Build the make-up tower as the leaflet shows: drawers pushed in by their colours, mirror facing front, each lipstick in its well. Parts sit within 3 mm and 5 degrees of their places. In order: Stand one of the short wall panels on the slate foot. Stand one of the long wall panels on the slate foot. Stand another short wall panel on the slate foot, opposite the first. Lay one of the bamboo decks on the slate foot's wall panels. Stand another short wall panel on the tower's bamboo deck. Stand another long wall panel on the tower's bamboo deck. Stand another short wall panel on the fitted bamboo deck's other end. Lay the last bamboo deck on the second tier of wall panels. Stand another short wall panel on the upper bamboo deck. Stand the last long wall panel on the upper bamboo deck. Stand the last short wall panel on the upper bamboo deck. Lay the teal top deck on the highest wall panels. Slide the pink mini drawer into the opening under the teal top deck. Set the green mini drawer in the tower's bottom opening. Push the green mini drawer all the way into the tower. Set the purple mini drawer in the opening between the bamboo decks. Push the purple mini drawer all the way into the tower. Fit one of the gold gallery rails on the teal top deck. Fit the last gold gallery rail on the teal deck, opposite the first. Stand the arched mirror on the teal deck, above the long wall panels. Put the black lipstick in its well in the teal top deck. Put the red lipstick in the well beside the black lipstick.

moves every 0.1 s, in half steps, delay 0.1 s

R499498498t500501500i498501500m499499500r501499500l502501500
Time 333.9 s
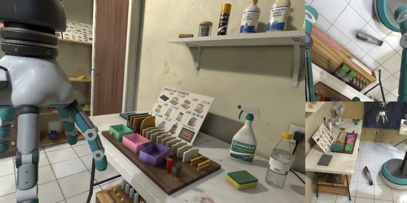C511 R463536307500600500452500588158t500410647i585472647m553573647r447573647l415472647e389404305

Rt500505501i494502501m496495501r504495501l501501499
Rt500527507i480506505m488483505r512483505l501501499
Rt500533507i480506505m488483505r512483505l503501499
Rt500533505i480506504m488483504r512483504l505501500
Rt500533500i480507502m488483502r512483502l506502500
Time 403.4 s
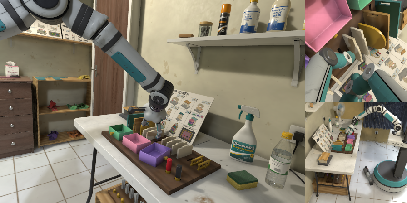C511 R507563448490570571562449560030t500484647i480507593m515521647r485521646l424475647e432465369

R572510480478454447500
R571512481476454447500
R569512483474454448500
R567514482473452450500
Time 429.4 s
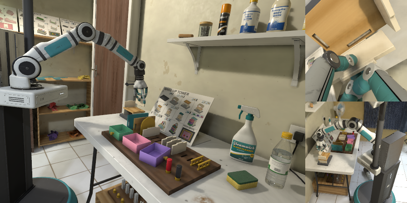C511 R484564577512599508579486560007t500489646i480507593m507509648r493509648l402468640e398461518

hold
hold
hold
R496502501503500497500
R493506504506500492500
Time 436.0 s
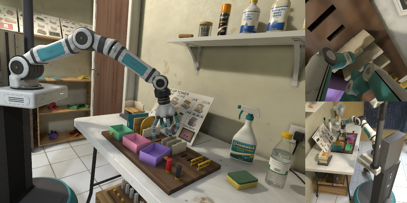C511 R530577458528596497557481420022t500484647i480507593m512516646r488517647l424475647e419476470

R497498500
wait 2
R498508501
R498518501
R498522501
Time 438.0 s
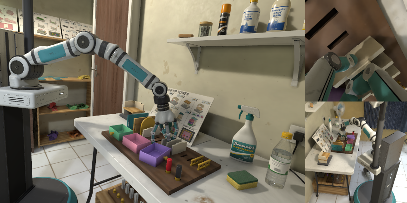C511 R530585458528596497558481420013t500490647i480507593m510514646r490514647l424475647e421480470

Rm498497500r502497500
Rm498496500r502497500
Rt500501500r502497500
Rt500502499m498496500r502497500
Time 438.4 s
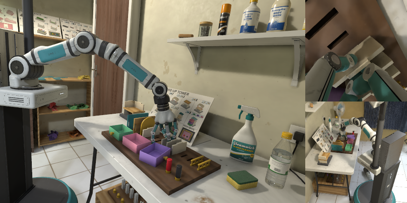C511 R530585458528596497558481420010t500489647i480507593m508511647r492512648l424475647e421480470

Rt500503499m498495499r503496499
Rt500504498m498495498r503496498
R497496500r503496498
R497484500
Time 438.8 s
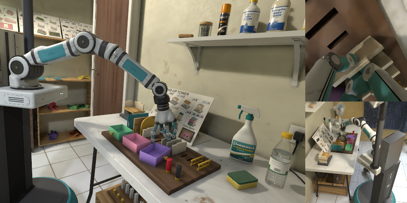C511 R530585458528596497558481420008t500489647i480507593m507509648r493510648l424475647e421480470

R497470503
R492456512
R482448528
R472440553
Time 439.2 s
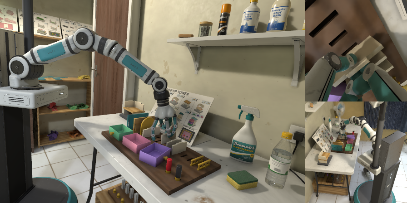C511 R529578460528596497557481420007t500489647i480507593m507509648r493510648l424475647e419476471

R463436577
R456434590503500500500
R453434599
R450438601503498500500
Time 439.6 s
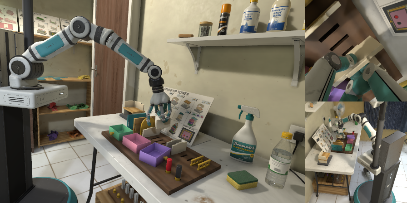C511 R521565478529596498557482420007t500489647i480507593m507509648r493510648l424475647e412463478

R450442604
R448446605502498499500
R448452608503496497500
R448458608
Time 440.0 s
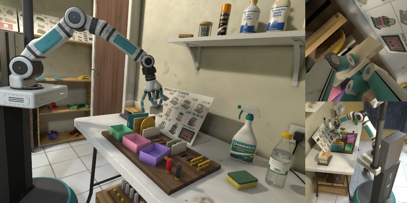C511 R510553501530595500558481421007t500489647i480507593m507509648r493510648l424475647e401452487

R446462609504496499500
R445470611
R446478612504498499500
R448492614504498499500
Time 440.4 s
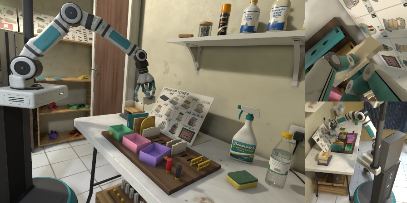C511 R499546526531595502560482422007t500489647i480507593m507509648r493510648l424475647e391445494

R446508609
R453526599503500503500
R461542584501502504500
R471558562500506506500
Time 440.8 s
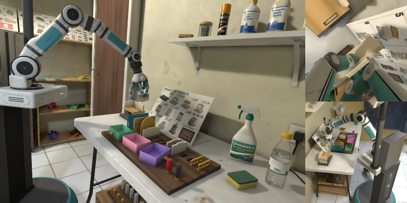C511 R488550549530595504560484422007t500489647i480507593m507509648r493510648l424475647e387445503

R478566542498506507500
R488560523498504507500
R494544511500504506500
R496522501
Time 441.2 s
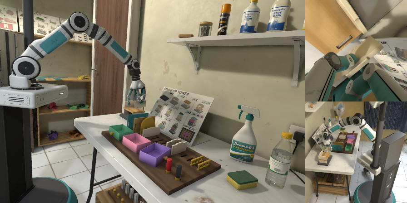C511 R485563557526597501558485420007t500489647i480507593m507509648r493510648l424475647e392451510

R497506497
hold
hold
hold
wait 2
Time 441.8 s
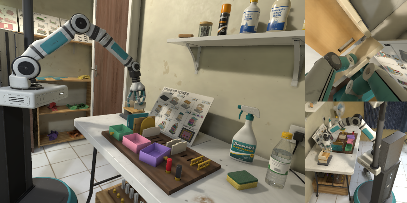C511 R484565557525597501557486419007t500489647i480507593m507509648r493510648l424475647e393453511

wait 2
R497502500501502502500
R494506502505502503500
R493510504507502505500
R493510504505504506500
R496510501
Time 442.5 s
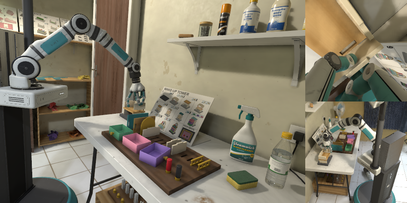C511 R484567558523597503557490418007t500489647i480507593m507509648r493510648l424475647e394453511

R497508500
R499506498
R499504498
R499504498
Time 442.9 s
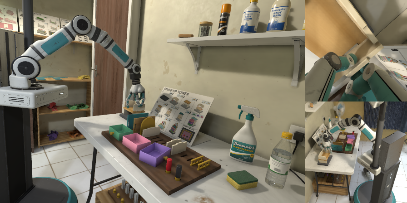C511 R483569559521598504556491417007t500489647i480507593m507509648r493510648l424475647e395454512

R497506500
R497506500
R499506498
R497506497
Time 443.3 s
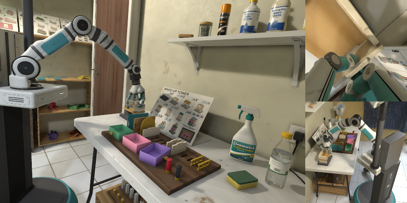C511 R483570559521598504556491417007t500489647i480507593m507509648r493510648l424475647e396455512

hold
Rt500501499
Rt500502499
hold
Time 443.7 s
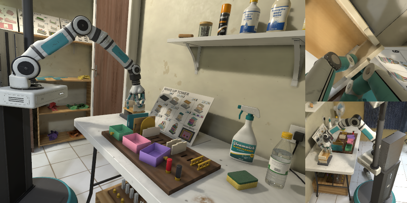C511 R483570559521598504556491417007t500489647i480507593m507509648r494510648l424475647e396455512

R497496497503500500500t500504498
R497488497t500505498
R499484498501498502500t500506498
R499482498503498503500
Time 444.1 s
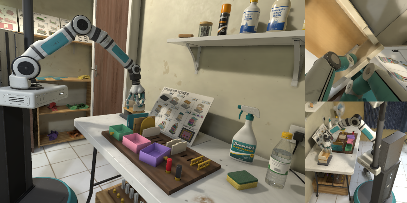C511 R483569559521598505556492417007t500489647i480507593m507509648r494509648l424475647e395454511

R499488498
hold
hold
hold
R497500497505500503500
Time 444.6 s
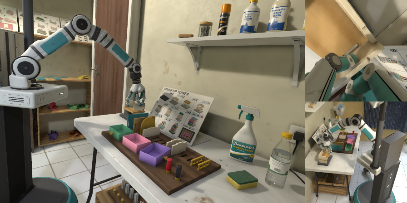C511 R483568559520598506556494418007t500489648i480507593m507509648r494510648l424475647e395454511

R497504497508500506500
R499506496507498505500
R500508497
R499506498
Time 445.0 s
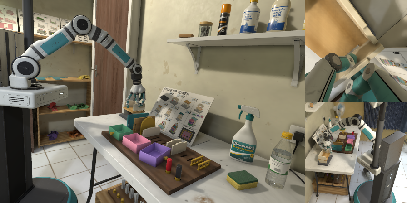C511 R483569559516598511557499418007t500489648i480507593m507509648r494510648l424475647e396454510

R497504500
R497504500
R499506498
R499504498
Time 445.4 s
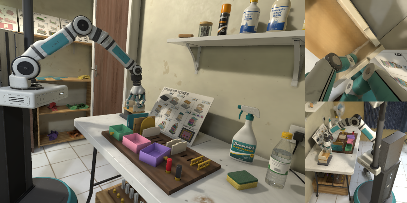C511 R483571559516598511557499418007t500489648i480507593m507509648r494510648l424475647e397455510

R497502497
hold
hold
Rt500494500m502503500r498503500l499500501
Rl491497497
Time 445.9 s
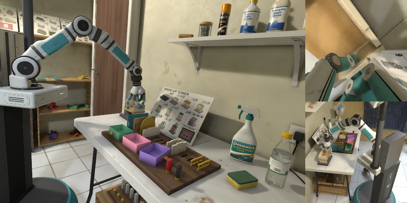C511 R483571559517598511557499418007t500489648i480507593m507509648r494510648l424475647e397455510

R499500498m502503500r497503500l491497497
Rt500494499m502503500r497503500l491497496
Rt500498499m502504500r497503500l493498498
Rt500500499m502504500r497503500
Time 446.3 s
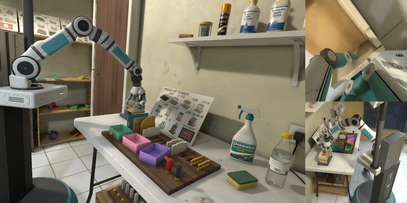C511 R483572559516598511557499418016t500483648i480507593m510512648r491513648l416473644e397456510

Rt500502500m502504500r497503500l497499499
Rl496499499
Rm501501499r499501499
Rl497499499
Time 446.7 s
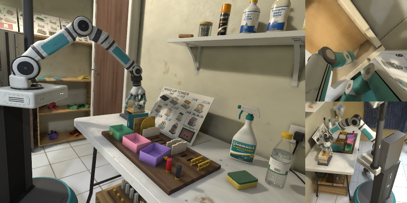C511 R483572559516598511557499418022t500483647i480507593m512516648r488516648l410471643e397456510

Rl497499499
Rl497499499
R497496497l497499499
R497484497l497499499
R497468497l497499499
R498456494500502500500
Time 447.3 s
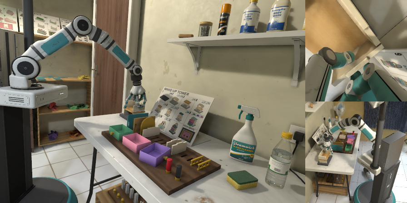C511 R483570559516598511557499418022t500483647i480507593m512516647r488516647l404469641e397455510

R501452486
R504460465499502496500
R507468438499504490500
R512474410497506487500
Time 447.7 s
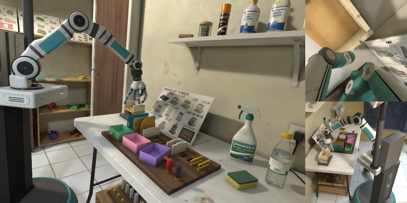C511 R484561554519598510556498417022t500483647i480507593m512516647r488516647l402468640e394451507

R517474393495508485500
R519476384496508483500
R519478381494506481500
R520484380493506480500
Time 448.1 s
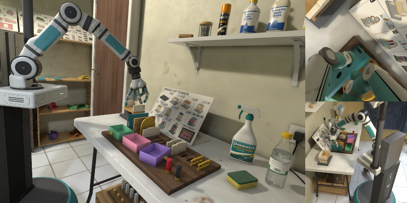C511 R489556530531595506551489414022t500483647i480507593m512516647r488516647l402468640e388444498

R520494382492506481500
R519506399491502484500
R517520419493498485500
R511536443494496490500
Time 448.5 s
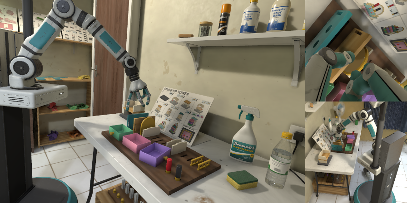C511 R494556507543590501547478414022t500483647i480507593m512516647r488516647l402468640e385440489

R508548464493494495500
R505546485495494497500
R502540496497494500500
R497522500
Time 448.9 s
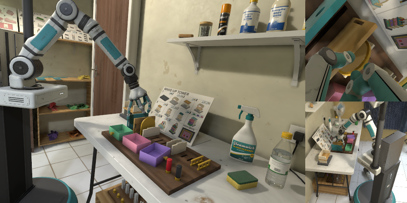C511 R496566501546589499550473417022t500483647i480507593m512516647r488516647l402468640e390443488

hold
hold
hold
R500508500499500498500
R500518500
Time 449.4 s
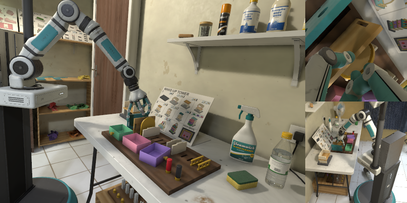C511 R496568501546589499550473418022t500483647i480507593m512516647r488516647l402468640e392444488

R500524500
R500522497
R499520498
R497518497
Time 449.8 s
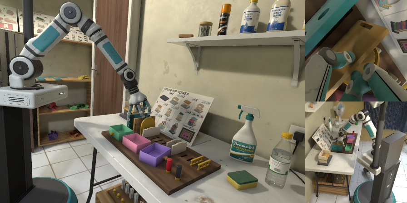C511 R496573501546589499550472418022t500483647i480507593m512516647r488516647l402468640e394446489

R499512498
R499506498
hold
hold
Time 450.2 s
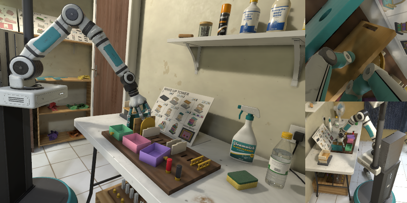C511 R496576501546589499550473418022t500483647i480507593m512516647r488516647l402468640e396448489

hold
Rt500514497m495493500r505493500
hold
Rt500512497m495493500r505493500
Rt500511495m495493499r505493499
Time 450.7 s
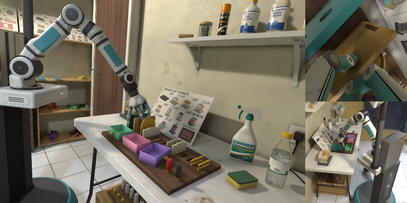C511 R496576501546589499550473418013t500491646i480507593m510514648r490514648l402468640e396448489

Rt500515491m495492498r505491498
Rt500519488m495490497r506489496
Rt500521486m496488496
Rt500521484r504488495
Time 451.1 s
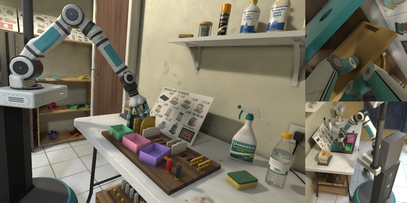C511 R496576501546589499550473418010t500494646i480507593m508515650r492514651l402468640e396448489

Rt500521483
hold
hold
R499482498
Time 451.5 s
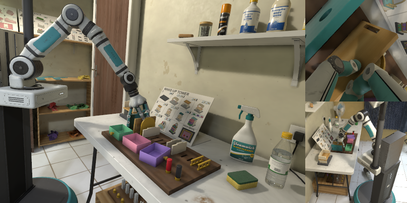C511 R496576501546589499550472418010t500499642i480507593m508517652r492517652l402468640e396448489

R497464500
R497442500
R496424501497496500500
R492412509485476495500
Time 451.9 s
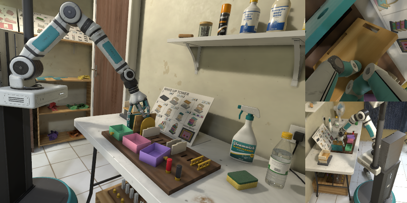C511 R496570501547588499550472418010t500499642i480507593m508517652r492517652l402468640e393445488

R486410520471454491500
R482418528460444490500
R483428533455442491500
R482440537455440491500
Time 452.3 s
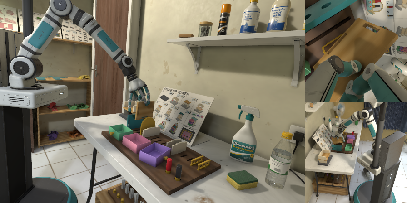C511 R494553504551586497566458437010t500500642i480507593m508517652r492517652l402468640e381438489

R480446535455440494500
R479450537454442492500
R477456538452444494500
R477460541452444494500
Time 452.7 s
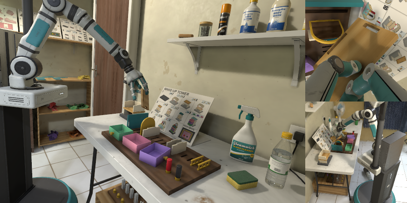C511 R491540512559581493580441489010t500500642i480507593m508518652r492517652l402468640e372434490

R479464540452444494500
R479470540449446493500
R477474541448446492500
R476478542448448492500
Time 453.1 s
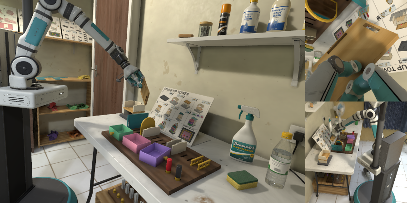C511 R486532522567573490567445550010t500500642i480507593m508518652r492517652l402468640e365432491

R476480542448448492500
R476484542447448493500
R477488541447450493500
R477492541447450490500
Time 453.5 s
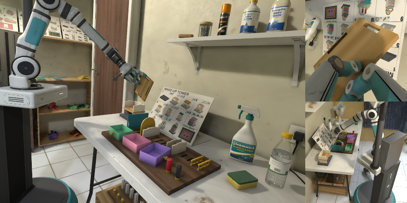C511 R481528532575565491536471589010t500500642i480507593m508518652r492517652l402468640e361431492

R476496542447450490500
R476500542444452490500
R477504541444452490500
R477506541446452489500
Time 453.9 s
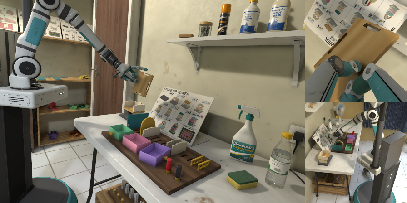C511 R477527542582557495499510600010t500500642i480507593m508518652r492517652l402468640e360431494

R476510539444452487500
R476516539443454486500
R479520540443454486500
R480524538443454486500
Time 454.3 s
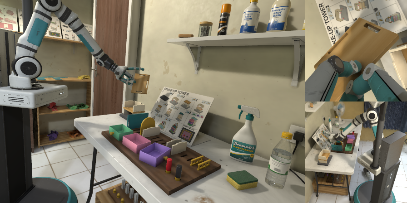C511 R472529551587549503469551580010t500500642i480507593m508518652r492517652l402468640e361432497

R479528537443454486500
R478534535443456486500
R480540535446456486500
R484544530450460488500
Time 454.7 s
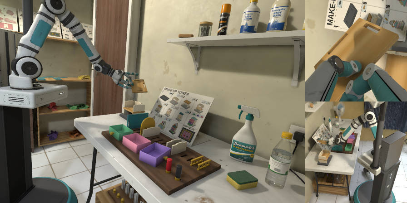C511 R468536560589543513455582536010t500500642i480507593m508518652r492517652l402468640e364434502

R487544522456466488500
R489538515467474492500
R492530509478482495500
R496516501489490496500
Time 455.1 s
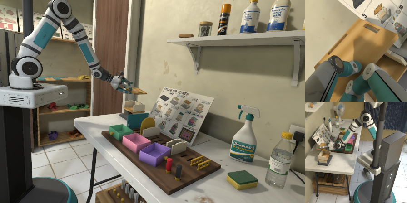C511 R465546566588542522458591495010t500500642i480507593m508517652r492517652l402468640e368437508

hold
hold
R499496498501500502500
hold
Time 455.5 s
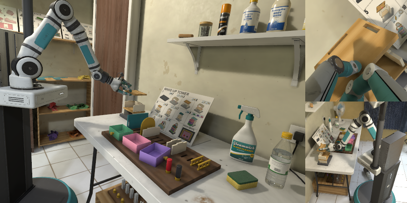C511 R465548567588542523460591489010t500500642i480507593m508517652r492517652l402468640e370438509

hold
R497526500500500497500
R496554498498500494500
R496564501498498494500
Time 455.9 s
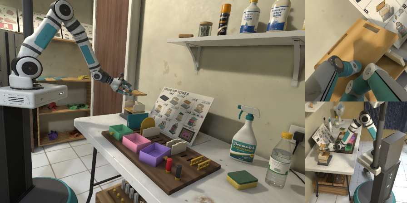C511 R465548567588542524459591489010t500500642i480507593m508517652r492517652l402468640e371439511

R497550500499498496500
R496528498500500497500
hold
hold
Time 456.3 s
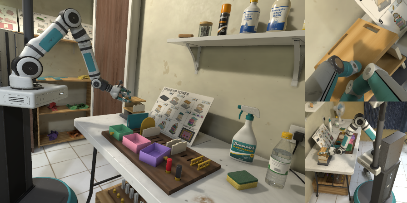C511 R465561567589540523462592487010t500500642i480507593m508517652r492517652l402468640e377446518

hold
R499508496
R500516494
R500516494
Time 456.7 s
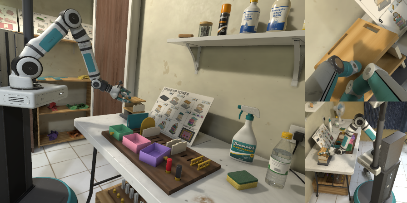C511 R464562567589540523462592487010t500500642i480507593m508517652r492517652l402468640e378446519

R500510497
R499506498
R497504500
R497504500
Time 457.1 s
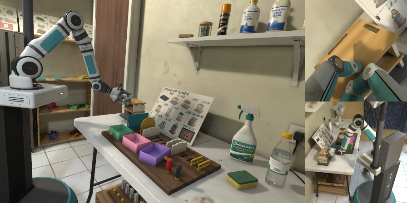C511 R465565566589540523462592487010t500500642i480507593m508517652r492517652l402468640e380448520

R499506498
R499504498
R499500498
hold
